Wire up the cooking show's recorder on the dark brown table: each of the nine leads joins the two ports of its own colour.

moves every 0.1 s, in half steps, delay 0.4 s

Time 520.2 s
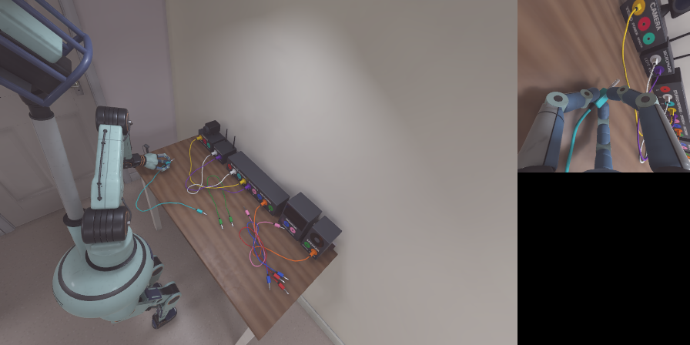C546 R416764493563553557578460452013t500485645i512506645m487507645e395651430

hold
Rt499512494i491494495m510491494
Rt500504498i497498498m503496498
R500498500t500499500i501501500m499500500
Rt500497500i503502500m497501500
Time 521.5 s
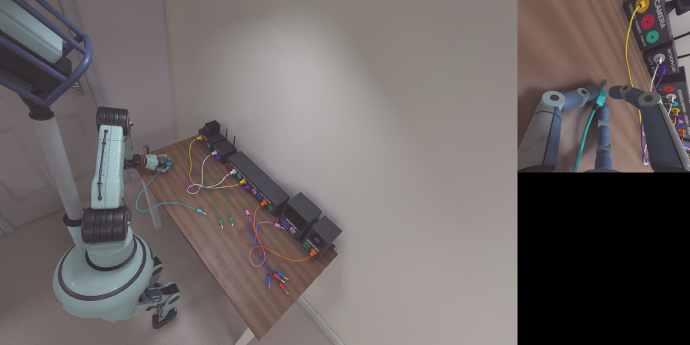C546 R416766493562554557578461452021t500481645i516508645m484509645e395652431

R485474489493500506500m499501501
R478486482494500508500
R475502479494500508500i501500500
R477508481493500506500
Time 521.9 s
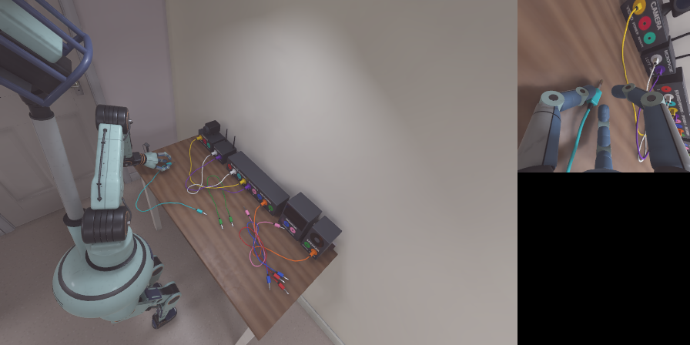C546 R416761493561556556579461453028t500478646i519511646m481511646e396648429

R482508484495500505500
R490506490497500505500
hold
R500500500
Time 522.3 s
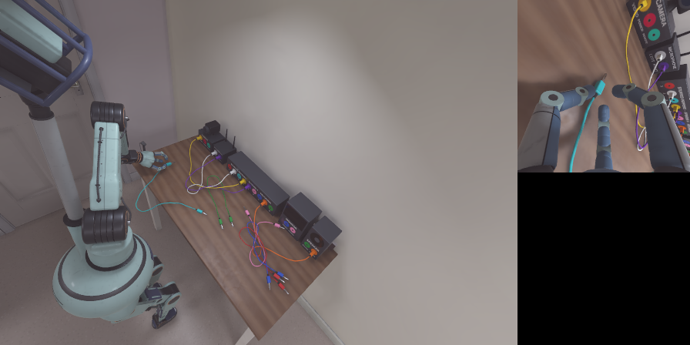C546 R411760489558562553581463455029t500478646i519511646m480511647e396643426

hold
R502500502498500500500
R515500511494494508500
R528500523487488513500
R535506527483486516500
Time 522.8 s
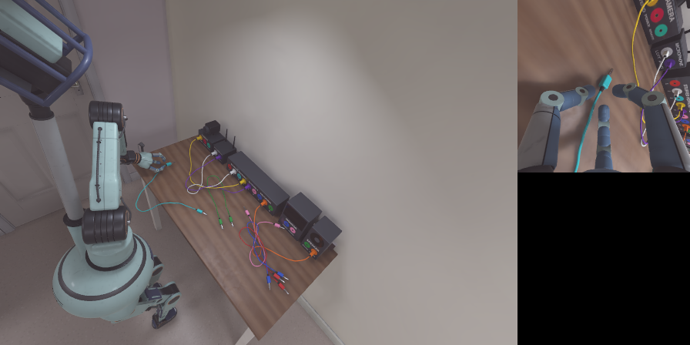C546 R409761487556564552582464455029t500478646i520511646m480511647e395642425

R533514527485488516500
R522520518492492510500
R510524506
R500516502
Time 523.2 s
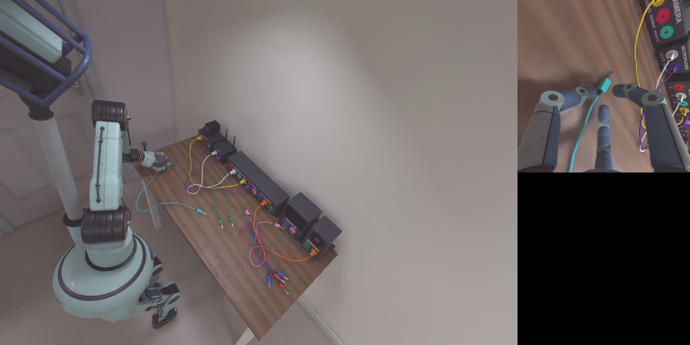C546 R412761489551569551585466461029t500478646i520511646m480511647e399640424

hold
R500500500
hold
Rt500505500i495498500m505497500
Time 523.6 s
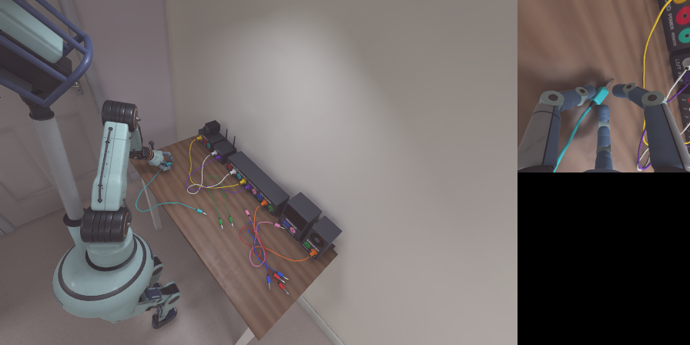C546 R416765493542576548590470469029t500478646i520511646m480511647e406641426

R500504500t500511500i490495500m510494500
R500506500i490494501
R500506500t500502499i496497498m505497498
Rt500508495i489493492m513491491
Rt500516490i481489485m522485483
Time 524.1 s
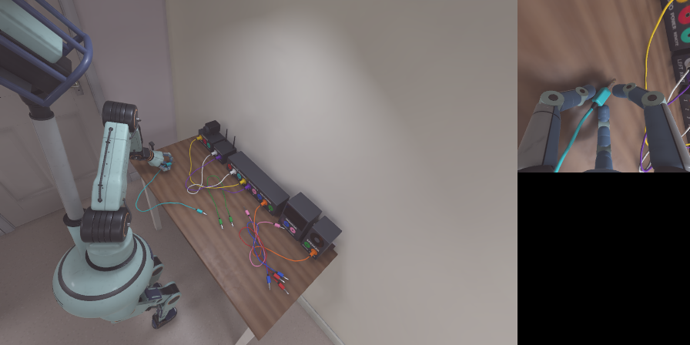C546 R416766494542576549590470469029t500478646i520511646m481511647e406642426

Rt500519489i479488484m524484481
R500502500498500500500t500516491i484491490m522486484
Rt500518490i483490490m524485482
Ri485491491
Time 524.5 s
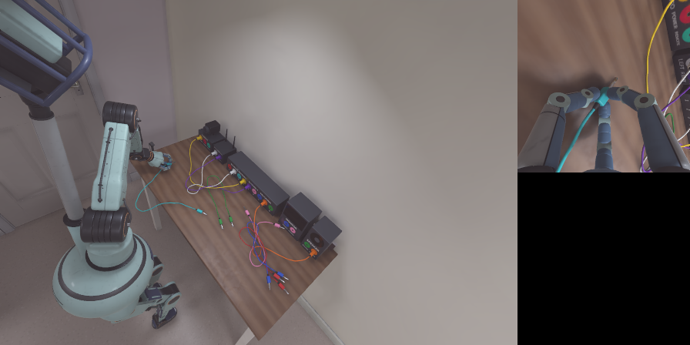C546 R416767493542576549590470469013t500485646i512506645m487508647e406642427

Rt500518489m524484481
R500502498
R500492498500500500500
R497478497502500498500
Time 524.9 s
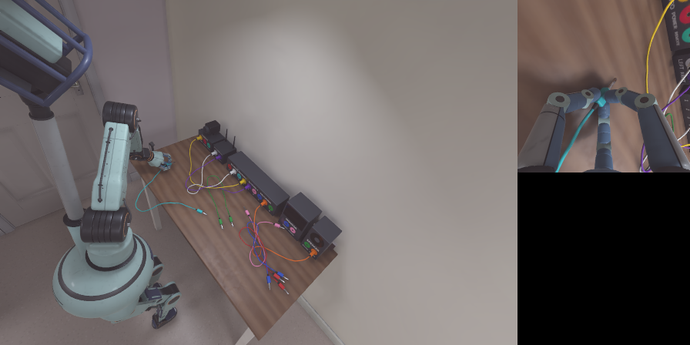C546 R416767494543576549590470469010t500486645i508505642m488508646e406642427

R495458495503502495500i486492492m524483481
R497438495507502494500t500514492i492495496m520484484
R507422503509502494500
R520414514506502492500t500515492m520483484
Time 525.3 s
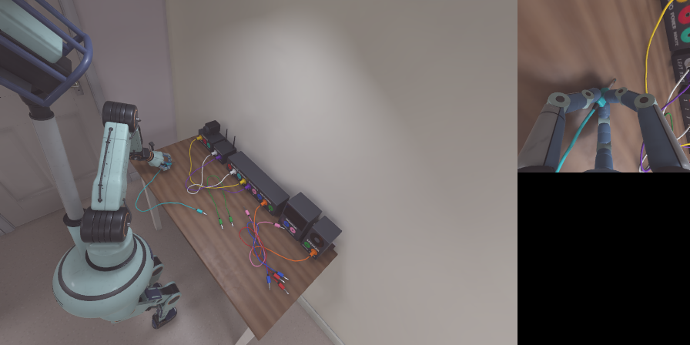C546 R416766493543576549590469469009t500487645i508505642m488508646e405642426

R535422527506504490500
R550434540506504492500
R562448550506502492500t499516491i491496495m521482483
R568464555508502492500
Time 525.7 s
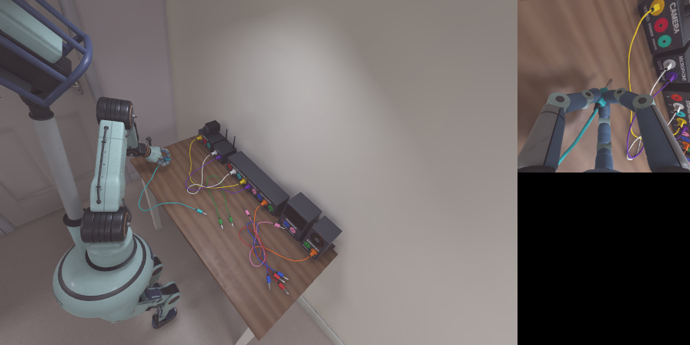C546 R416756493546573551589468467008t500487645i507504643m488508646e405634420

R570490556508502490500t499518489i490495494m522481480
R570516558508502490500t499519489i489495494m523480480
R568538555508502492500t499519489
R562550550508502492500t499519489
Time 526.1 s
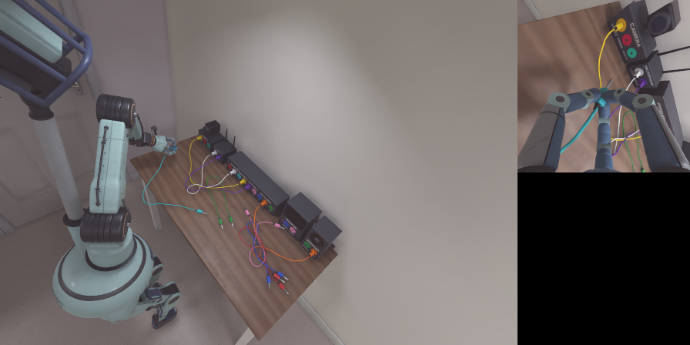C546 R425739500551567554586465463008t500486645i507504643m488508646e410629416

R560560548508502490500
R555562545508502490500t499519489i491495495m523480479
R545556537508502492500
R531544528508502492500
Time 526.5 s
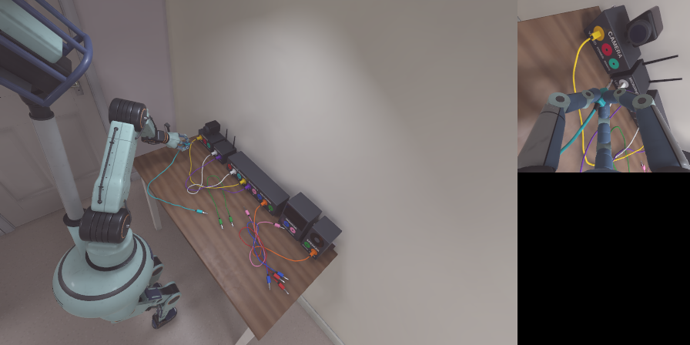C546 R440739512556561556583461459008t500487645i507504643m488507646e416637423

R518532518508502490500t499519488i492496495m524479478
R511522512506502492500
R505512505505500495500
Rt499519488i493497496m523479478
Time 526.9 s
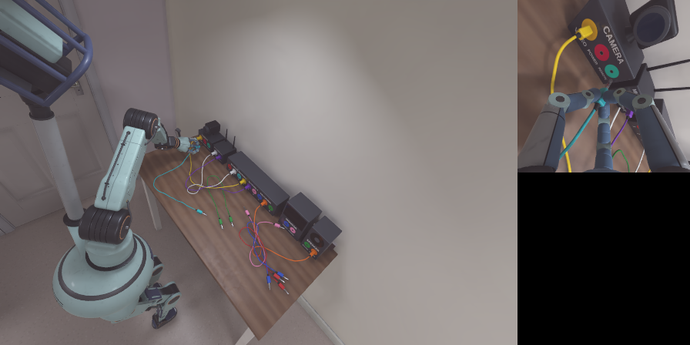C546 R454752523562553558579458455008t500487645i506504643m488507646e420652432

hold
R500500500
R500500502t499519489i494497497m522478479
R506502507500504500500
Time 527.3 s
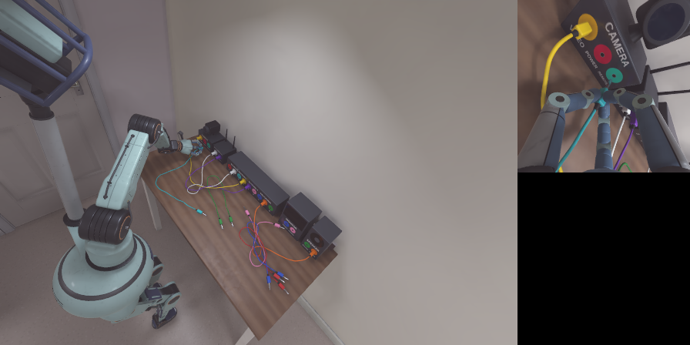C546 R457757526565547560576456452008t500487645i507504643m488507646e421660435

R510504510502508498500
R510502510502508498500t499519488i495498498
R508500508t499519488
R510500508t499519488m523478478
R513500511t499519488i495498498
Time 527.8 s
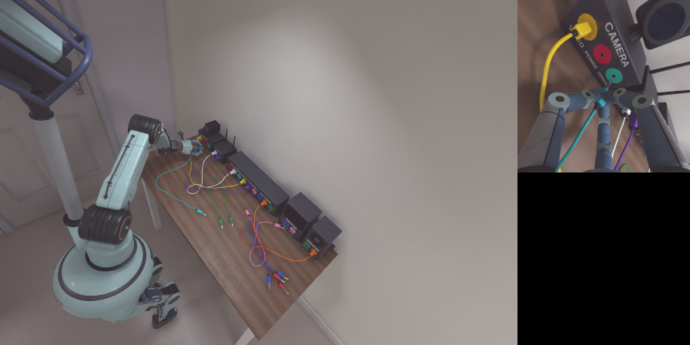C546 R457757527565547560576456452008t500487645i507504643m488507646e421661436

R513500513t499519488
R516500515t499519488
R518500515t499519488
R520500516t499519489m523477478
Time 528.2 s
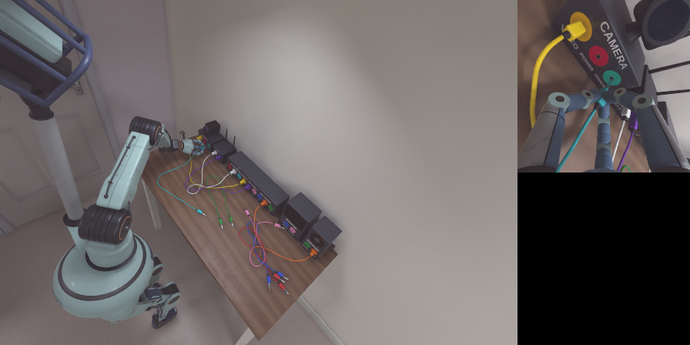C546 R460757529568545557573456448008t500487645i507504643m488507646e421663437

R520500518t499519489
R523500519t499519489i496499499
R522502518t498519489
R518502515t498519489i496498499m523478478
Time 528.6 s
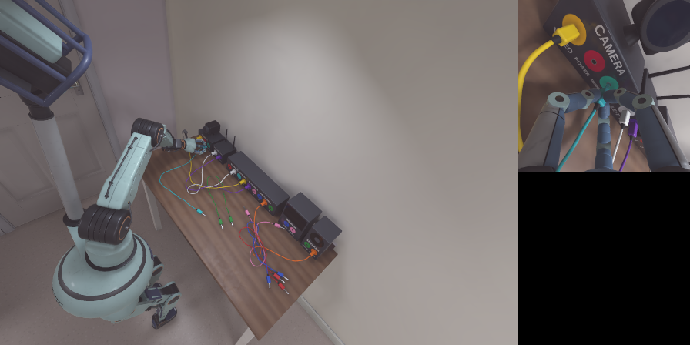C546 R463757532568546557573455448008t500487644i507504643m488507646e422665437

Rt498519489
Rt500517491i484490487m524487483
R512502510
hold
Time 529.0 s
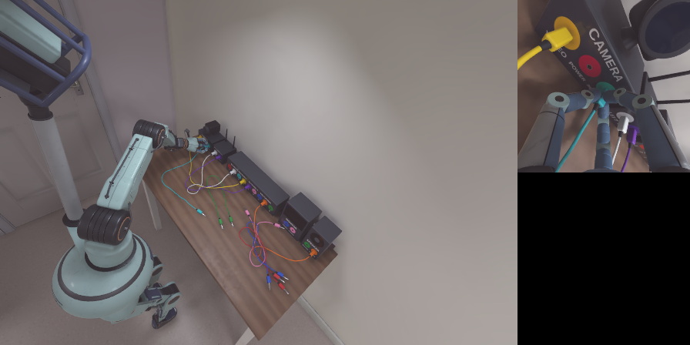C546 R465757534568546557573455449008t500486644i507504643m487507646e423667438

hold
R508502506
R505502503
R502502500
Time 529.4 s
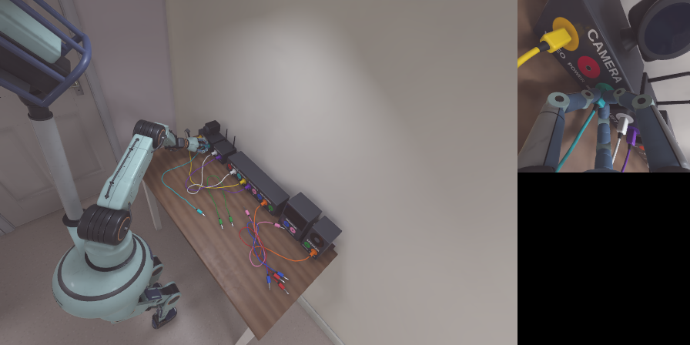C546 R465757534568546557573455449008t500487644i506504643m487507645e424667438

R497502497
hold
Rt500515492i487493490m521487486
Rt500516491i485492489m522486484
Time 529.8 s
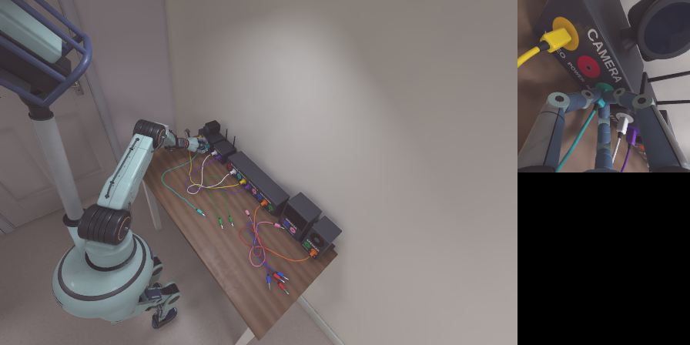C546 R465757534568546557573455448007t500486645i506503642m488507645e423667438

Rt500517490i484491488m523485483
Rt500513493i488493491m518488488
Rt500505498i496498497m506496497
R497500497t500499500i501501500m499501500
Rt500497500i503502500m497502500
Rt500495500i504502501m496502500
hold
R500498500i503501500
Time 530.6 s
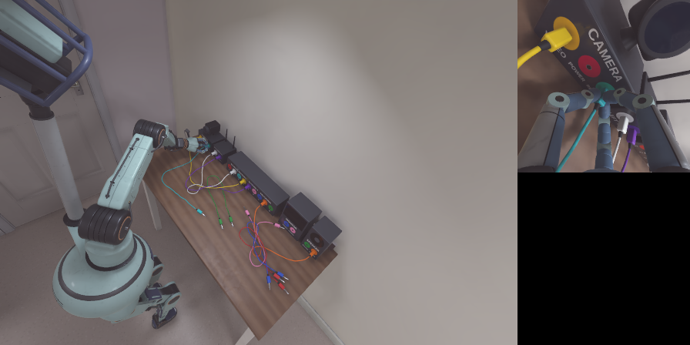C546 R465757534568545557573456448008t500486645i507504642m488508646e423667438

Rt500498500i506503501m497501500
Rt500498501i507504502
Rt500497501i507504503m497501500
R500498500
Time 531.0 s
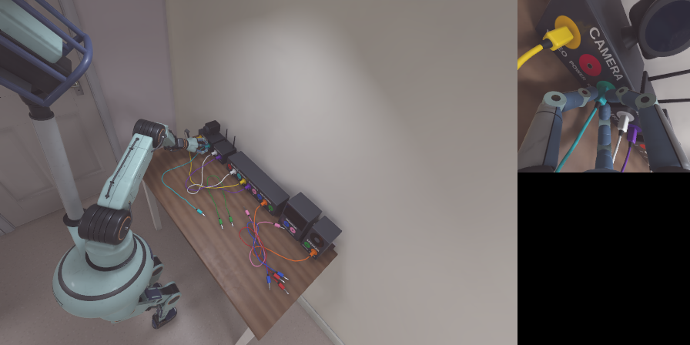C546 R465757533568545557573456448017t500481645i510506643m484510646e423667438

R495486495i503502502
R487472489500504502500
R479454478498512502500
R476442464497520503500i501501500
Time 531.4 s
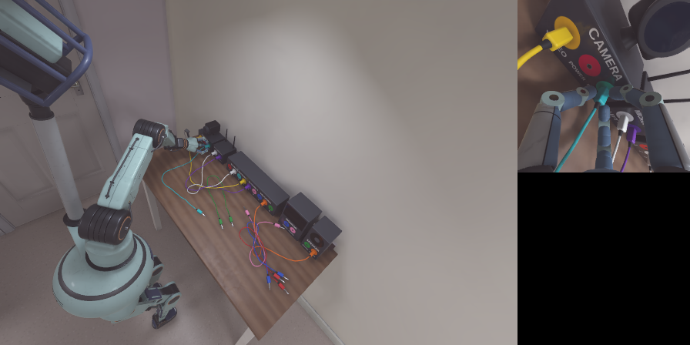C546 R465757534568545557573455448025t500479646i516509645m482511646e423667438

R479440441497526505500
R486446417497530505500
R495456405497532505500
R500466400497534505500
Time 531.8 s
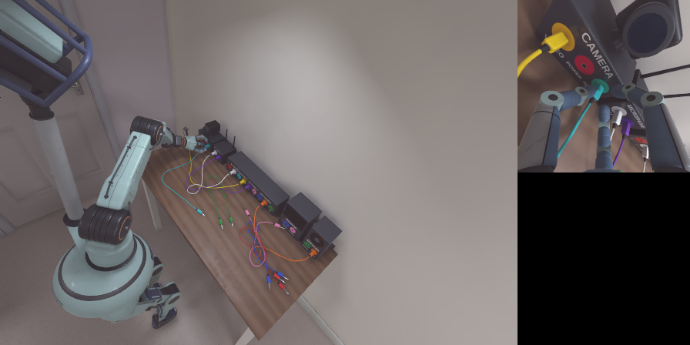C546 R463753532569546556572456447029t500478646i519511646m481512646e421661436

R503474397499532504500
R505478396499532504500
R507484394497534505500
R509490393497534505500
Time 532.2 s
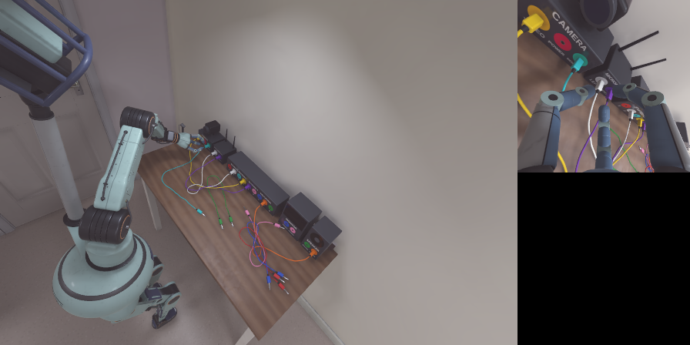C546 R460740514578550539561458433029t500478646i520511646m480512646e418647430

R509496393499532504500
R507502394499532504500
R507510394499532504500
R509518395499532506500
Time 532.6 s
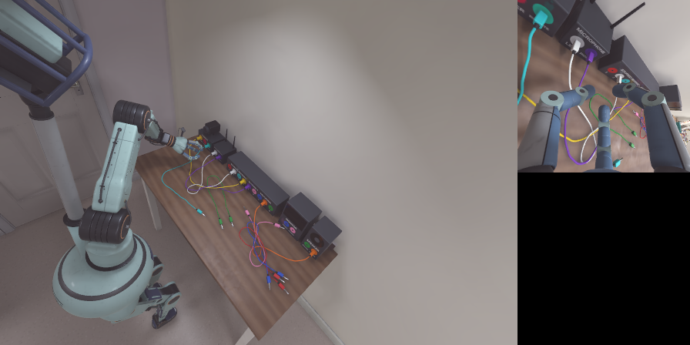C546 R461735494582552522547459422030t500478646i520511646m480512646e417637423

R509524395501534506500
R509528393501534504500
R508532398501532504500
R508538400501532506500
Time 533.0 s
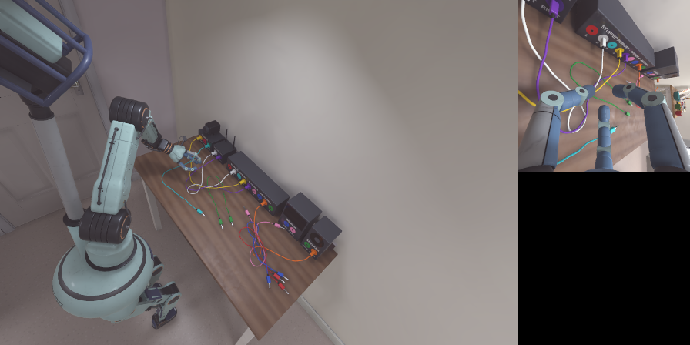C546 R463736467583556501528460412030t500478646i520511646m480512646e419631417

R507546404501532506500
R507552412501532506500
R504558438501532506500
R505560466501528504500
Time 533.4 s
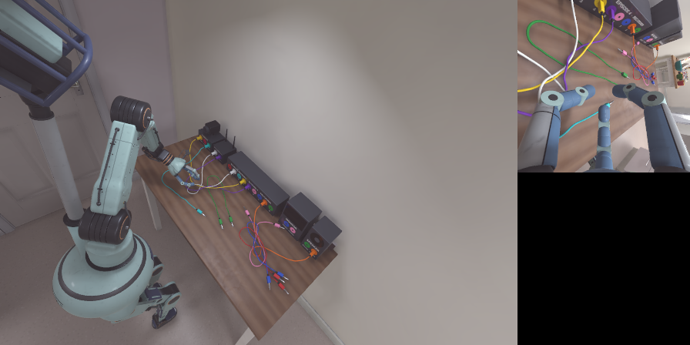C546 R465742444579559483508462408030t500478646i520511646m480512646e422629415

R502548489501522504500
R500532498500516502500
R500516500502508502500
hold
